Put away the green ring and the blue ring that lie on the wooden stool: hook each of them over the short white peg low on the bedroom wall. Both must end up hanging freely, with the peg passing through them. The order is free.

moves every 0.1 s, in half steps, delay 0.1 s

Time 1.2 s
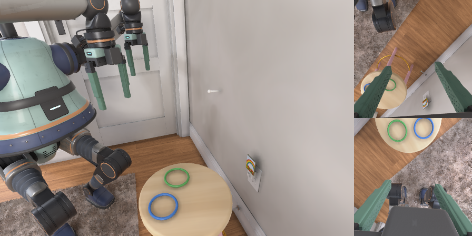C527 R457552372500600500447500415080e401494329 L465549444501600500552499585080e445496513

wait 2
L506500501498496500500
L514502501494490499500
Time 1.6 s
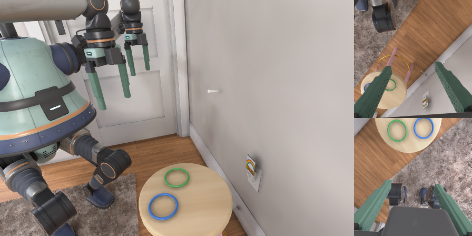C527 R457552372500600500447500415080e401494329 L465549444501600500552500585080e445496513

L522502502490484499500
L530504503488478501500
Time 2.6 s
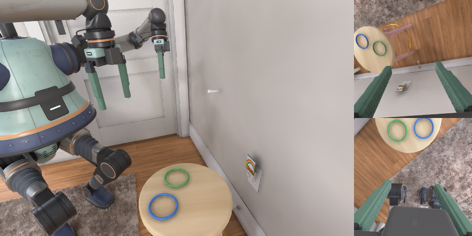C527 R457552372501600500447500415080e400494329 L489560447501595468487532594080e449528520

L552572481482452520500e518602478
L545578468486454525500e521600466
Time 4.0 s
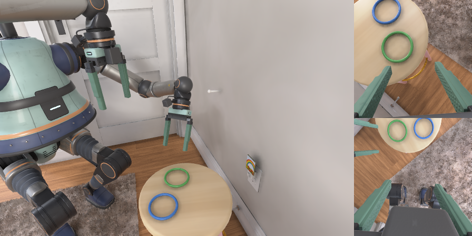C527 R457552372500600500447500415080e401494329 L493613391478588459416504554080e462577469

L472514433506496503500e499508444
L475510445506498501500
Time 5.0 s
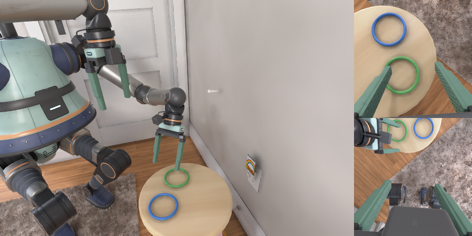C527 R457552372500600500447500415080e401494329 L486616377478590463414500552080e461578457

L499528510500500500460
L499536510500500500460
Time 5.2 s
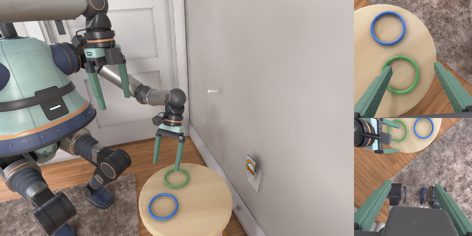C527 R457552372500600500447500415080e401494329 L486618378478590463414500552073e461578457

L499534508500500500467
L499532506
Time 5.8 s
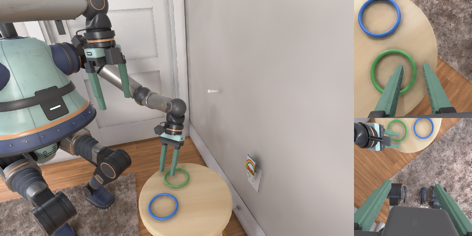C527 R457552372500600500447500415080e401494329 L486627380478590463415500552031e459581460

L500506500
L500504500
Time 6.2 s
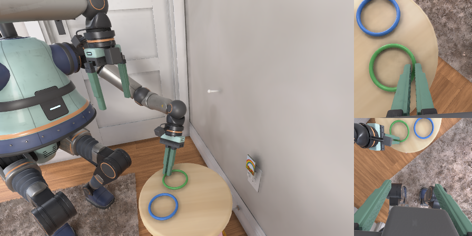C527 R457552372500600500447500415080e401494329 L486628380478590463414500552006e459581460

L501482506500498496500
L507460515497496492500
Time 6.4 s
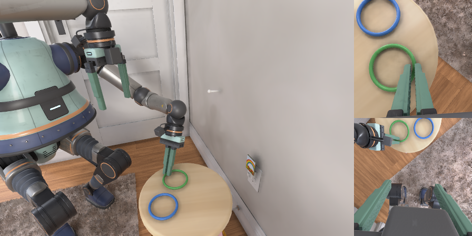C527 R457552372500600500447500415080e401494329 L486628380478590463414500552006e459581460

L519446538492492483500e495502554
L530444561488486475500
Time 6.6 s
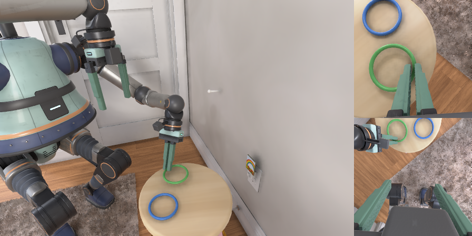C527 R457552372500600500447500415080e401494329 L488621384485591460413507549006e459581466

L537450578487484471500
L540458584489486471500
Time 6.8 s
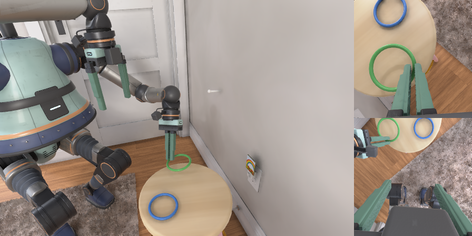C527 R457552372500600500447500415080e401494329 L492616392498589455412520543006e457580477

L542466590489484469500
L541472596489484469500e456478606
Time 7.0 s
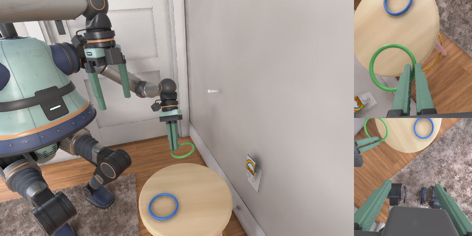C527 R457552372500600500447500415080e401494329 L496612399508588453412529539006e455579483

L541478596491486471500e448472602
L541480598493486471500e447462595
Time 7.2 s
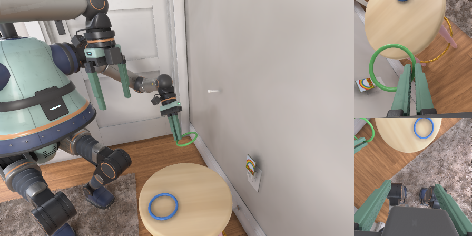C527 R457552372500600500447500415080e401494329 L500610410521584450414540532006e451577495

L541480600493484469500e441458591
L541482600493484469500e434462578
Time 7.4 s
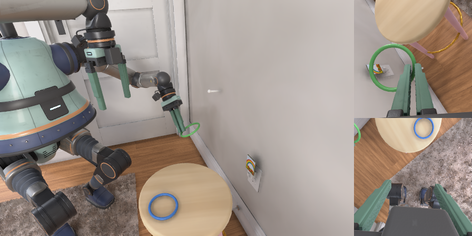C527 R457552372500600500447500415080e401494329 L504607421533580449418551526006e445573505

L541484600495484469500e426476559
L541484602495484469500e420492543
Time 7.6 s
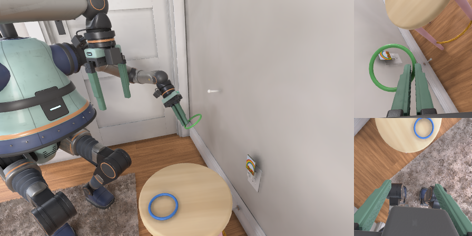C527 R457552372500600500447500415080e401494329 L509605431544574449423561521006e438569514

L540486606497484470500e417506528
L540488606497484470500e420512517
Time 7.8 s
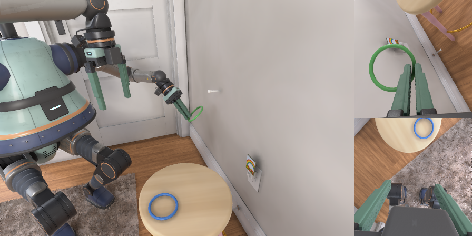C527 R457552372500600500447500415080e401494329 L514603445558565451432571514006e425568521

L540488606499482468500e427512509
L538488608499480468500
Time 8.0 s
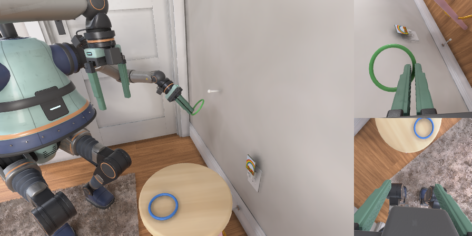C527 R457552372500600500447500415080e401494329 L517601454565559453438577511006e421568521

L535488600501482468500
L532488589501482468500
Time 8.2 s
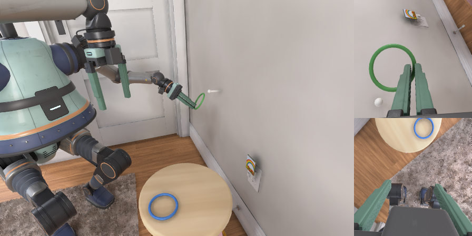C527 R457552372500600500447500415080e401494329 L521600465575551458447584507006e413569522

L523492558500486474500
L511496529501490484500
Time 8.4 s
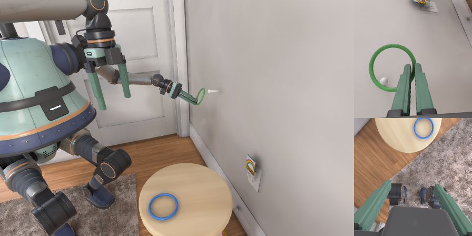C527 R457552372500600500447500415080e401494329 L524599474583542463456590504006e408570522

L505498511501494492500
hold
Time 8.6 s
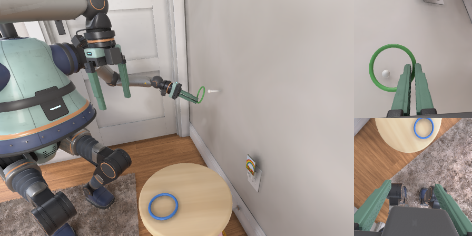C527 R457552372500600500447500415080e401494329 L525598476586538465461592504006e406572520

hold
hold
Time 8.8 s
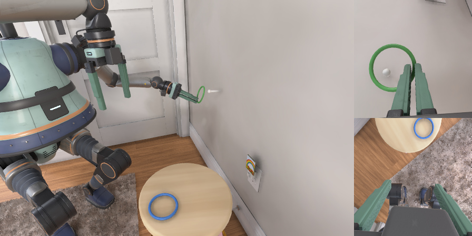C527 R457552372500600500447500415080e401494329 L525598476586537466461592503006e405573520

hold
L522504506501496494500
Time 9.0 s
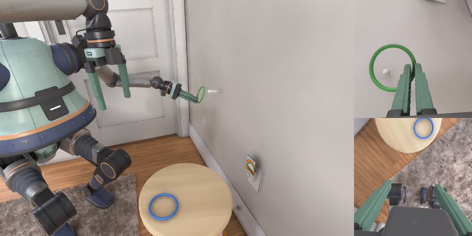C527 R457552372500600500447500415080e401494329 L525599476586537466461592503006e405574520

L543506512501492488500
L553510513501490484500
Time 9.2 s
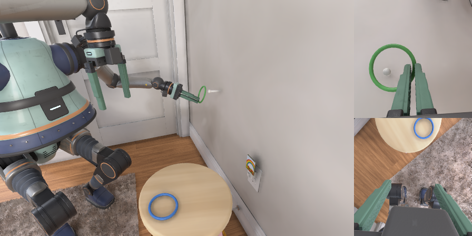C527 R457552372500600500447500415080e401494329 L528599477588535467464593503006e406575519

L553510511501490484500
L553512511501490484500
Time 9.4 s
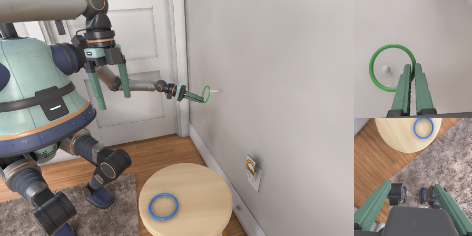C527 R457552372500600500447500415080e401494329 L534600478591530471470595502006e410579515

L551512511503490486500
L541514510503494492500
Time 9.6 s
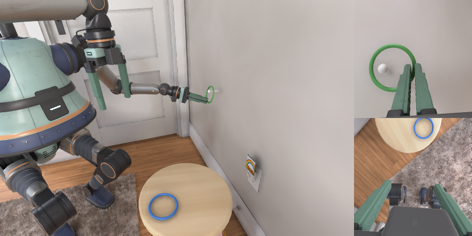C527 R457552372500600500447500415080e401494329 L540601479594524474475597502006e413582512

L528514507
L514514503
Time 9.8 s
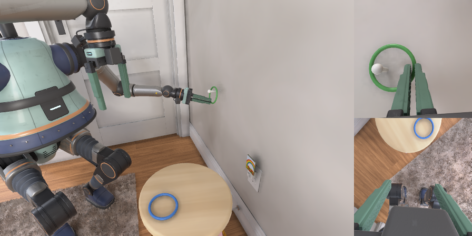C527 R457552372500600500447500415080e401494329 L544603480594523476477597503006e417584509

L506514501
L502508500
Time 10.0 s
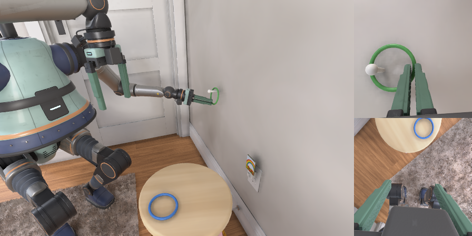C527 R457552372500600500447500415080e400494329 L545605481594523476477597503006e418583509

hold
hold
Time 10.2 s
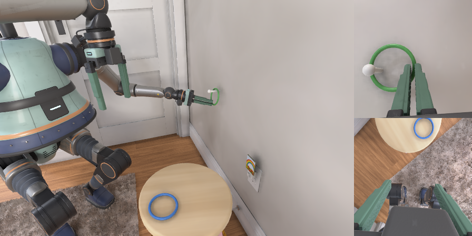C527 R457552372500600500447500415080e400494329 L545605481594523476477597503006e419583509

L500500500500500500518
hold
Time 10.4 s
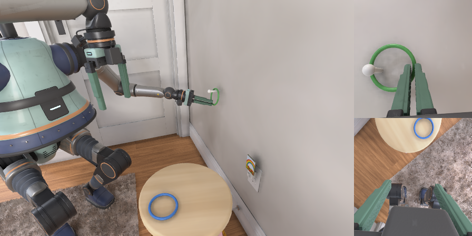C527 R457552372500600500447500415080e401494329 L545605481594523476477597503006e419583509

hold
hold
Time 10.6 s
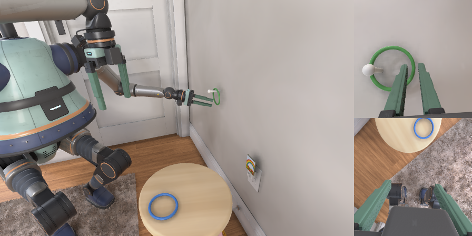C527 R457552372500600500447500415080e401494329 L545605481594523476477597503023e419583509

hold
hold
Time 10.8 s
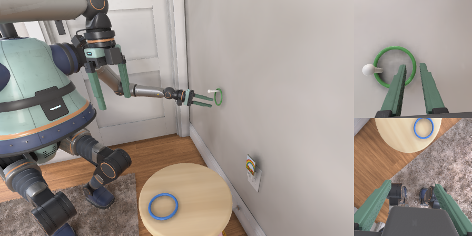C527 R457552372500600500447500415080e401494329 L545605481594523476477597503024e419583509

hold
L473498489
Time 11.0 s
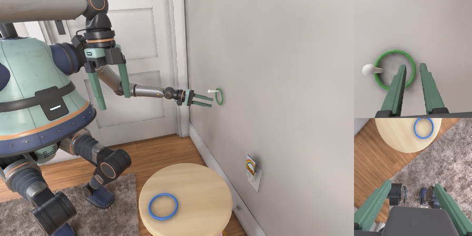C527 R457552372500600500447500415080e401494329 L545605481594523476477597503024e419583509

L448498475500502504500
L435500448500508516500
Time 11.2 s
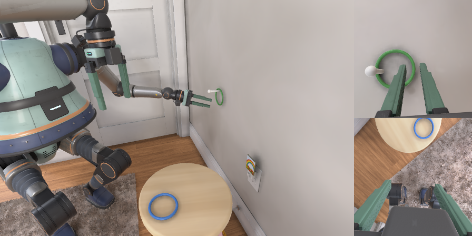C527 R457552372500600500447500415080e401494329 L541605479594523476477597503024e417585508

L431504421501514528500
L433506405501516532500
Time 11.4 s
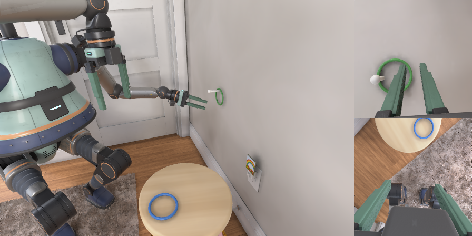C527 R457552372500600500447500415080e401494329 L534605472591531472469595504024e411587507

L439508400501516532512
L445508396501514532500
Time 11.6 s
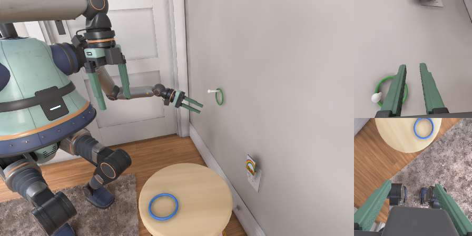C527 R457552372500600500447500415080e401494329 L527606462585541468458591506024e409588505

L448510395503514532500
L450510393503516532500
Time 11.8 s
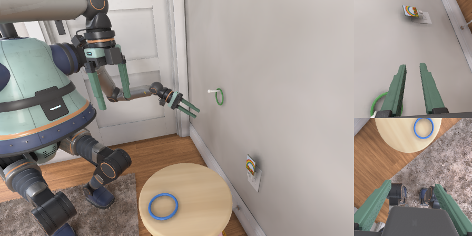C527 R457552372500600500447500415080e401494329 L521607450578551464448585509024e410590502

L452510393503516532500
L452508393503514532500
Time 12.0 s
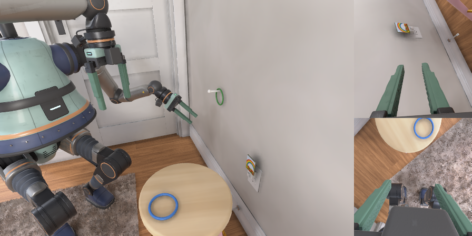C527 R457552372500600500447500415080e401494329 L516608439569561460439578513036e414592499

L452508393503514530500
L452508395503514528500
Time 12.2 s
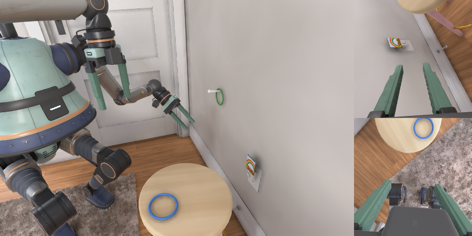C527 R457552372500600500447500415080e401494329 L511609427560569458431570517036e421593495

L452508395503514530500e557510431
L454508395503514530500e554508419
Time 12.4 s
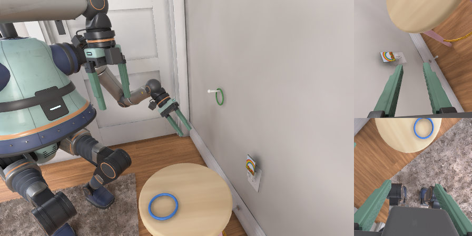C527 R457552372500600500447500415080e401494329 L505610416550575457425562521036e428594489

L454506393505514529500e550504412
L452506393505514529500
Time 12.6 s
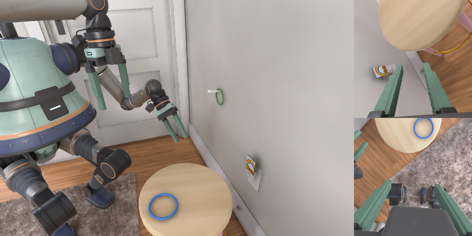C527 R457552372500600500447500415080e401494329 L501611404539581456419553526036e434595480

L452506393505514529500e553484423
L452506395505514529500e559474431
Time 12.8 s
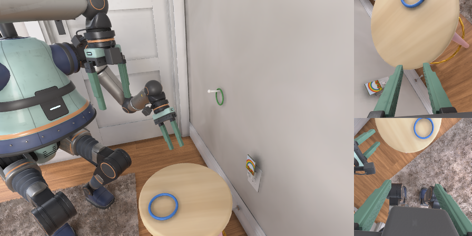C527 R457552372500600500447500415080e401494329 L494612389525586456415541533036e442593466

L451506397506514527500e553468429
L451508399508514527500e547464424
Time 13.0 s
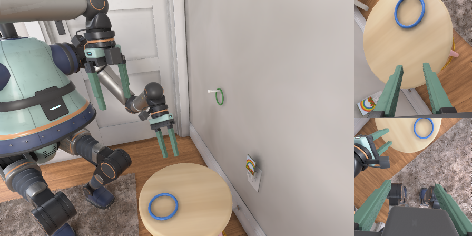C527 R457552372500600500447500415080e401494329 L490612381516589457413534536036e445592463

L451510399507512529500e534464413
L451514401509514529500e515466401
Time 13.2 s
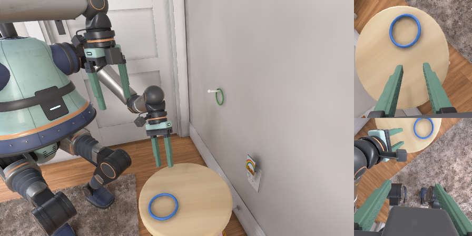C527 R457552372500600500447500415080e401494329 L485613370505591460412524541036e451588454

L453516405509514529500e504464398
L464518432508512523500
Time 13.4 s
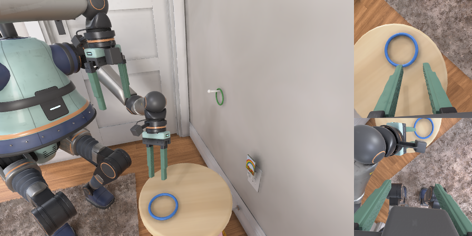C527 R457552372500600500447500415080e401494329 L480615359493593463412512547036e453584443

L477520462506508517500
L491514487503504508500
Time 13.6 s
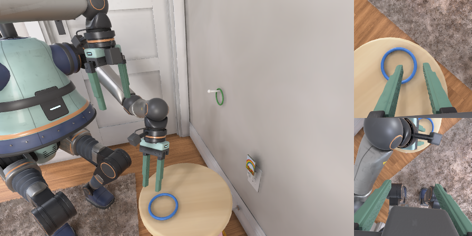C527 R457552372500600500447500415080e401494329 L476617352482593467414502551036e453579432

hold
L502500500500500500500
